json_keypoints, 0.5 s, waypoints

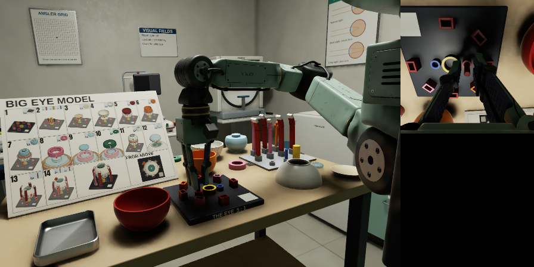R 486 279 61, 0 0 -100, -17 99 0, 20. Base. Camera -59 412 282, 95 -25 -20, -26 -96 -4
{"arm": {"points": [486.0, 278.4, 180.8, 489.5, 259.2, 60.7, 482.9, 298.5, 60.9]}, "base": [0.0, 0.0, 0.000]}

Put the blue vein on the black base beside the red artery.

{"arm": {"points": [495.9, 255.2, 222.9, 497.8, 235.7, 102.8, 494.3, 275.3, 102.9]}, "base": [0.0, 0.1, 0.000]}
